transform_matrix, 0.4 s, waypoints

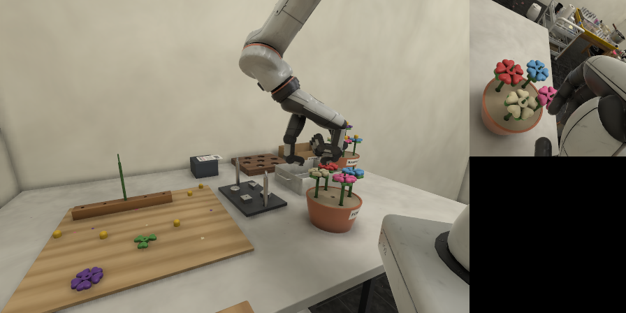R 309 -257 190, -1 -1 -100, -93 -38 1, 23, tips 23 34 154, 24 95 156, 9 62 105, -14 57 94, -30 55 84. Base. Camera 290 298 365, 37 -89 -27, -92 -38 -1
matrix: 0.378 -0.926 -0.013 0.309 -0.926 -0.378 -0.008 -0.257 0.002 0.015 -1.000 0.190; gripper: 0.023; thumb: 0.023 0.034 0.154; index: 0.024 0.095 0.156; middle: 0.009 0.062 0.105; ring: -0.014 0.057 0.094; little: -0.030 0.055 0.084
base: 0.000 0.000 0.000

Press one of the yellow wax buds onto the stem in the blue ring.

matrix: 0.483 -0.876 -0.004 0.424 -0.876 -0.483 -0.003 -0.216 0.001 0.005 -1.000 0.186; gripper: 0.014; thumb: 0.024 0.039 0.154; index: 0.025 0.091 0.156; middle: 0.009 0.062 0.106; ring: -0.015 0.057 0.094
